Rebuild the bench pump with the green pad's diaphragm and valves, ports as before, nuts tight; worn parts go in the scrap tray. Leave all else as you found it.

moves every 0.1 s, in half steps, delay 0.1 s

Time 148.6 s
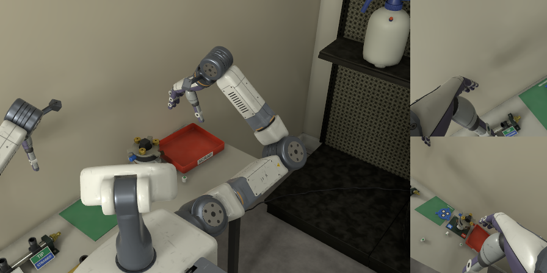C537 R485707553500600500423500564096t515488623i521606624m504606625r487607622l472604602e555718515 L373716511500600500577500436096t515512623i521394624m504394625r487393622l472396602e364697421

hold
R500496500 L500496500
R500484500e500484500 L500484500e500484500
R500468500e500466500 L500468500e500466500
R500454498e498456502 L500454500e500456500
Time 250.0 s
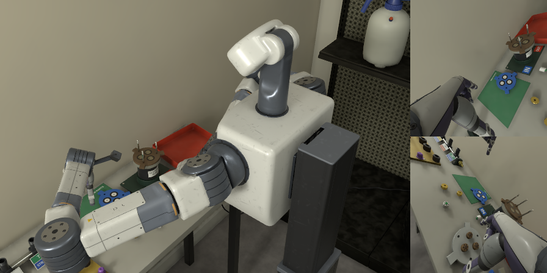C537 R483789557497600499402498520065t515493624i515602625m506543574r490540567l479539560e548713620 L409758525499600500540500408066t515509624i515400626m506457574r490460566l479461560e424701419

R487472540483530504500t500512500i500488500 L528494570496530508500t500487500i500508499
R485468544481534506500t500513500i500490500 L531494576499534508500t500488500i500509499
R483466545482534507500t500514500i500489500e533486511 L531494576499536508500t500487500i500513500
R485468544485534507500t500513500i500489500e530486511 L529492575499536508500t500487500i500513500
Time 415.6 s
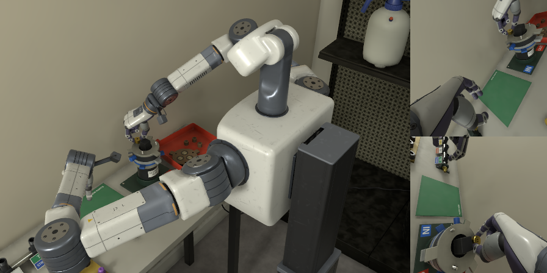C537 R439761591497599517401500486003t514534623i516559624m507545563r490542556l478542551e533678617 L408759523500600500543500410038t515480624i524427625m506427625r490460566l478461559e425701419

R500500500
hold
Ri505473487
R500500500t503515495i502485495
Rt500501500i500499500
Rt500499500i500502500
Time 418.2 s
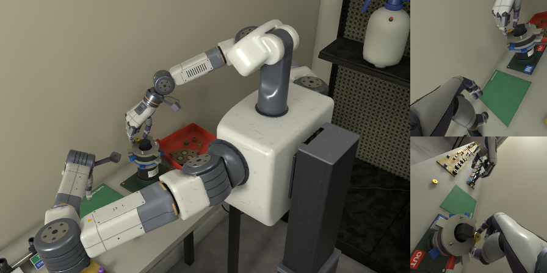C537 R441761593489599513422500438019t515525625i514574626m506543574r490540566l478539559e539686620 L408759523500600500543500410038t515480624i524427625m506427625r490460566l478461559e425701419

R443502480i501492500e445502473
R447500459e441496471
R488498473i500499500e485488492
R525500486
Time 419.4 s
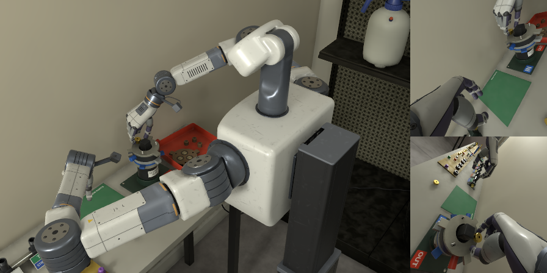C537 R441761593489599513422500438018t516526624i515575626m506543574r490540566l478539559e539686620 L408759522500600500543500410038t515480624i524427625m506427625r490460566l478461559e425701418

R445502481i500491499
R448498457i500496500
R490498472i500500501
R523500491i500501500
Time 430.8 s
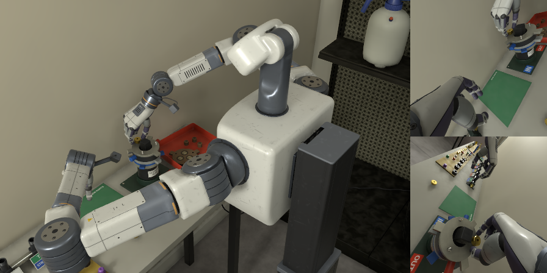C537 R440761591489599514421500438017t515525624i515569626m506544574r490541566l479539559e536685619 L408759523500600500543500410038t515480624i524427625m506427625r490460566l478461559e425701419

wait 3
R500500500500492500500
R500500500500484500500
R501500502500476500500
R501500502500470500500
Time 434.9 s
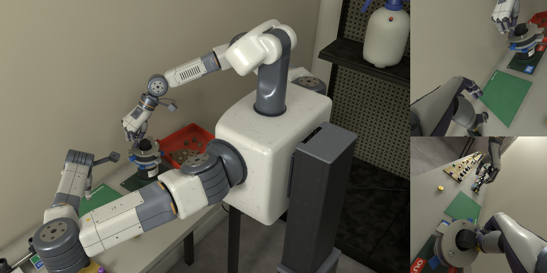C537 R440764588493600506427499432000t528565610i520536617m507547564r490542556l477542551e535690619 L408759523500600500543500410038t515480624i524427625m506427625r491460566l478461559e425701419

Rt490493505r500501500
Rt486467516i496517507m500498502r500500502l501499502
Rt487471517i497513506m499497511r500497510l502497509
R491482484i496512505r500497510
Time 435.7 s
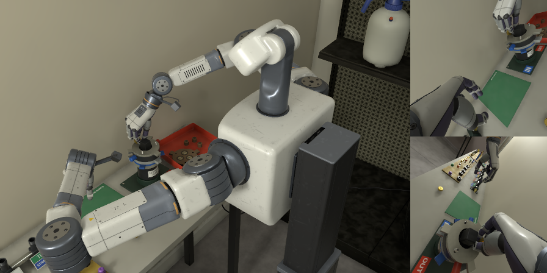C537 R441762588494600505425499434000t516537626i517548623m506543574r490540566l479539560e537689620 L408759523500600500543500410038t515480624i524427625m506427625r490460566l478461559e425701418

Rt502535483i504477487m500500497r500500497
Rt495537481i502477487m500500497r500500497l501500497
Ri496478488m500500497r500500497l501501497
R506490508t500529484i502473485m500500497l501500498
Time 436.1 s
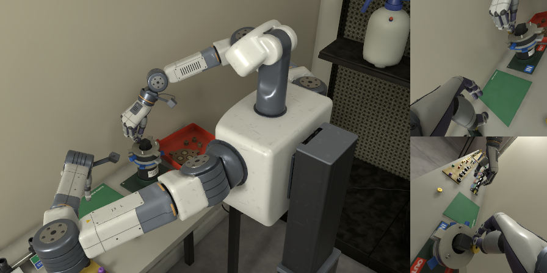C537 R441757587492599510426501432000t517544624i519550624m506543571r490540563l479539557e535686619 L408759522500600500543500410038t515480624i524427625m506427625r490460566l478461559e425701418

R491502508505502503500t504521489i503481490m500500499
R487498509508508506500t503502497i500499498m500500502r500500502l500500502
R495488507509510508500t502485500i498515501m500500505r500501504l500500503
R503484503508508506500t502483500i498519501m500500502
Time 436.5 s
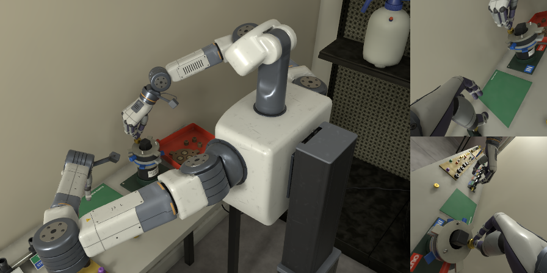C537 R439756590489598515424501435000t514541624i517551624m506543571r490540563l479539557e537683619 L407760523500600500543500410038t515480624i524427625m506427625r490460566l478461559e425701419

Ri498516502m500500502r500500502l500500502
hold
R497504503500500500500
R498500501
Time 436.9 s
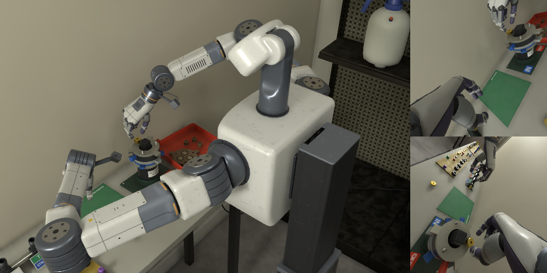C537 R439755590487598517422501437016t515525624i515569626m506543574r490540566l479539559e537680619 L408759523500600500543500410038t515480624i524427625m506427625r490460566l478461559e425701419

hold
hold
R500500500
hold
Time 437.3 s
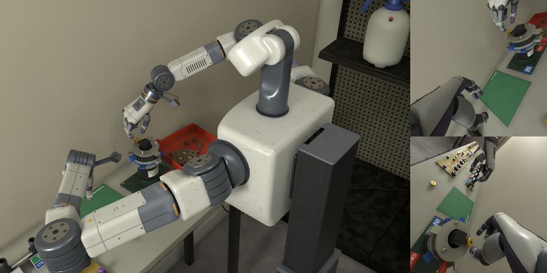C537 R440754590487598518422501437017t516524624i515569626m506543574r490540566l479539559e537680619 L408759523500600500543500410038t515480624i524427625m506427625r490460566l478461559e425701419

hold
hold
R501510502496502498500
R502524506492502496500
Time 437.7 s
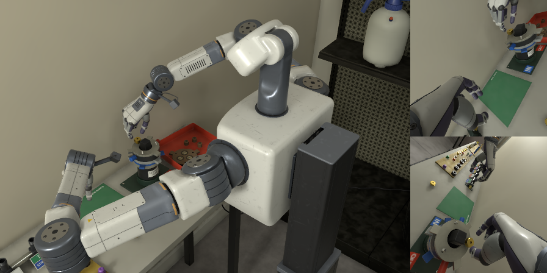C537 R439755590487598517422501437017t516524624i515569626m506543574r490540566l479539559e537680619 L408759523500600500543500410038t515480624i524427625m506427625r490460566l478461559e425701419

R500532506495502497500
R498530504
R500518500
hold
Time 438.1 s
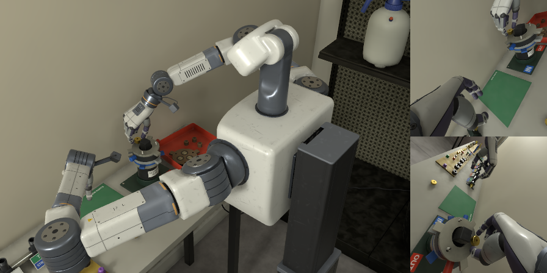C537 R440761591489598514422500438017t516524624i515569626m506543574r490540566l479539559e537685619 L408759523500600500543500410038t515480624i524427625m506427625r490460566l478461559e425701419

hold
hold
R500500500
hold
hold
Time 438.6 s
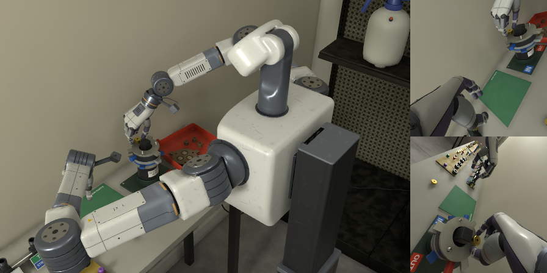C537 R440761591489598514422500438017t516524624i515569626m506543574r490540566l479539559e537685619 L408759523500600500543500410038t515480624i524427625m506427625r490460566l478461559e425701419

hold
hold
R500498500
hold
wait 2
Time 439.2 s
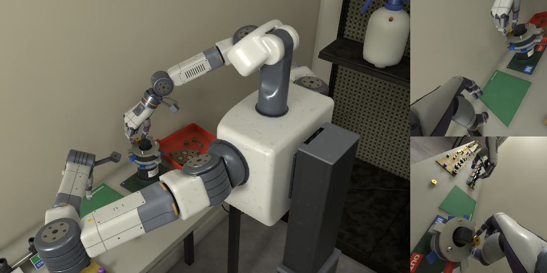C537 R440761591489598514422500438017t516524624i515569626m506543574r490540566l479539559e537685619 L408759523500600500543500410038t515480624i524427625m506427625r490460566l478461559e425701419

R500500500500494500500
R500500500500486500500
R500502503500476500500
R501500502500470500500
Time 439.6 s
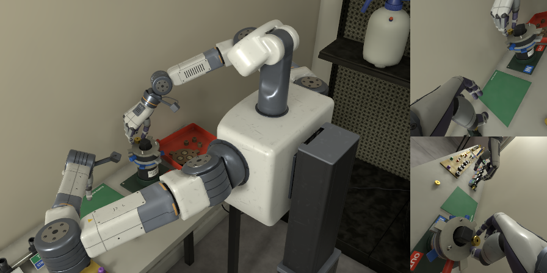C537 R440761591488598514426500433017t516524624i515569626m506543574r490540566l479539559e537687619 L408759523500600500543500410038t515480624i524427625m506427625r490460566l478461559e425701419

R501502502500466500500
R500500500500466500500e486524493
R500500500499466498500
R500500500500468500500
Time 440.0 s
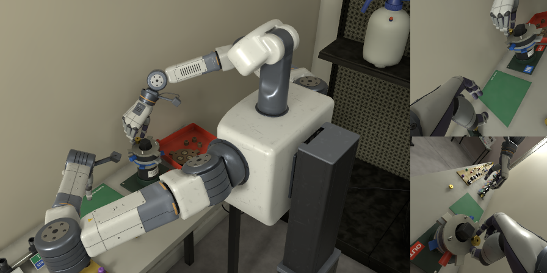C537 R440761591485598510445500416017t516524624i515569626m506543574r490540566l479539559e536693619 L408759523500600500543500410038t515480624i524427625m506427625r490460566l478461559e425701419

R500504500500470500500
R498500501500476500500
R500500500500484500500
R500500500500490500500
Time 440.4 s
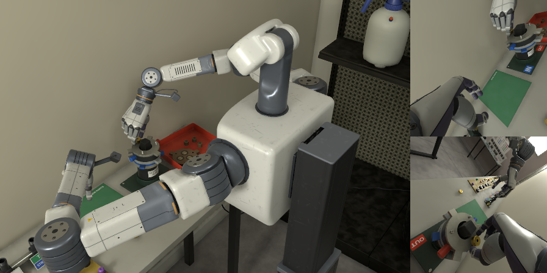C537 R440761591483598507463500407017t516524624i515569626m506543574r490540566l479539559e533697617 L408759523500600500543500410038t515480624i524427625m506427625r490460566l478461559e425701419

R501500502500494500500
hold
R500500500
hold
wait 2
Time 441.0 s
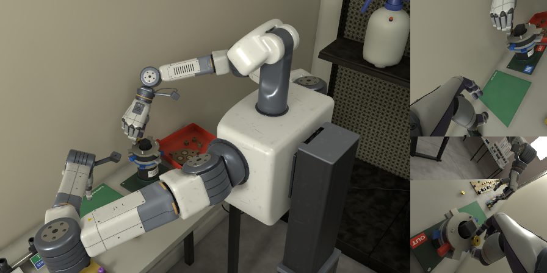C537 R440761591483598506466500406017t516524624i515569626m506543574r490540566l479539559e532698616 L408759523500600500543500410038t515480624i524427625m506427625r490460566l478461559e425701419

Rt499504501i500495500
hold
Rt499505500i500494500
Rt500506500i500494500
Rt501506498i501493498
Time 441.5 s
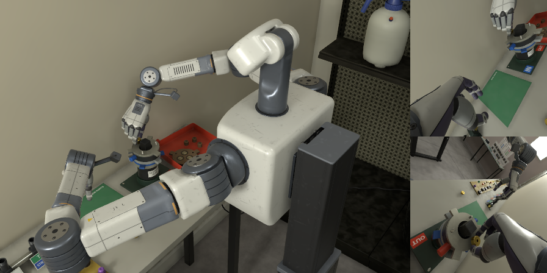C537 R440761591483598506466500406011t515528625i515565626m506543574r490540566l479539559e532698616 L408759523500600500543500410038t515480624i524427625m506427625r490460566l478461559e425701419

Rt502518494i503482493m500500498r500501498l500500498
Rt503529488i505472487m500500497r500500497
Rt504532486i506469485m500500497l501500497
R500500500500508500500t504532487m500500497r500500497
R502500499500520500500m500500497r500500497l501500498e509486508
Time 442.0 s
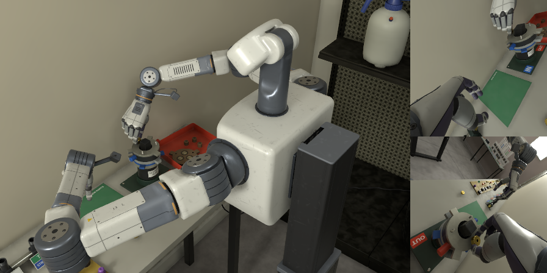C537 R440761591483598506466500406008t514530624i517562625m506543571r490540563l479539557e532698616 L408759523500600500543500410038t515480624i524427625m506427625r490460566l478461559e425701419

R500498500500530500500t505531487i505470486m500500497l500500498
R498498501500536500500m500500497r500500497l500500498
R498500501500540500500t508532486m500500497l500500498
R498500501501540502500
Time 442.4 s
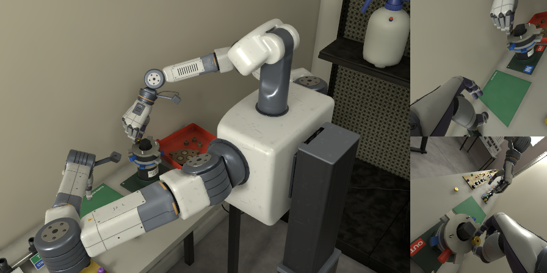C537 R440761591485598509449500414008t512530624i517562625m506543567r491540560l479540555e535695618 L408759523500600500543500410038t515480624i524427625m506427625r490460566l478461559e425701419

R496500501501540502500t507531487m500500497r499501498l500501498e505458506
R494498502500540500500
R495498504500540500500
R497500503500540500500t510531487m500501499r500501499l500501499
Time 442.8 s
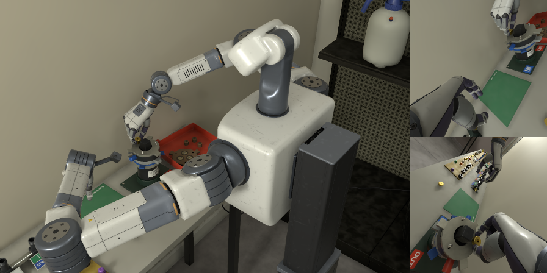C537 R440761590488598513426500433007t512531624i517562625m506543564r490541558l479540552e537687619 L408759523500600500543500410038t515480624i524427625m506427625r490460566l478461559e425701419

R498500501500540500500
R498500501500540500500e483454486
R498498501502536499500t514531487r500501499e491478492
R498498504503526500500
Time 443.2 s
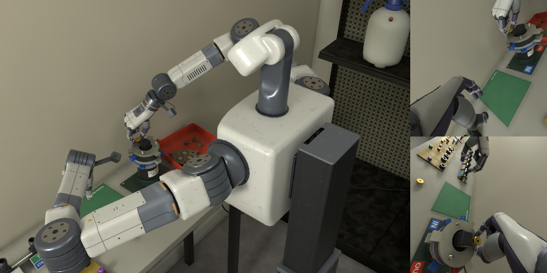C537 R440761590492599515410500457007t508531623i518561625m506544563r490541557l478541551e534677617 L408759523500600500543500410038t515480624i524427625m506427625r490460566l478461559e425701419

R498500507501518502500
R498502510502516499500t501527488i504473487r499501499
R499504511502514499500t500527487i504473486m500501499
R507516518502514499500t495522489i503481491
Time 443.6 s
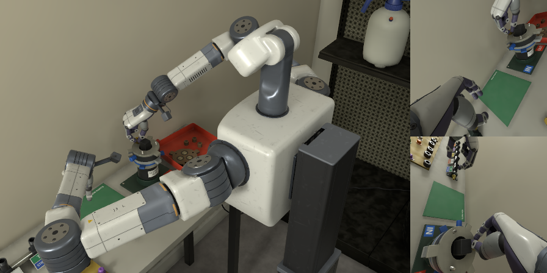C537 R438759588494598516405499470000t524543621i518548621m506545563r490542556l478541551e533676616 L408759522500600500543501410038t515480624i524427625m506427625r490460566l478461559e425701418

R507516518502520499500
R506518516502526499500t490492504i498511505m500499503r500499502l500500501
R506520516500518497500t490497503i499506504m500498512r501497511l501498508
Rt491500502i499505504
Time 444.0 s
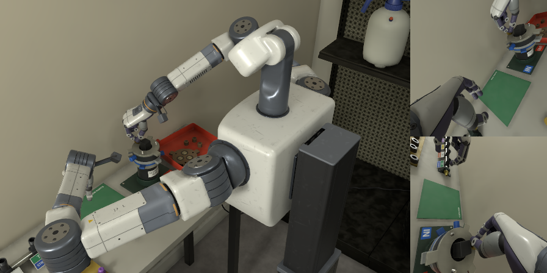C537 R439758589495598517401498483000t525542622i518548622m506545563r489543556l478541551e533677617 L408759522499600500543501410038t515480624i524427625m506427625r490460566l478461559e425701419

Rt491501501i499504503
R503524516502502496500i500501501
Rt493512495i501491496m500500499r500501499l500500499
Rt495524489i504480490m500500497r500500497l500500497
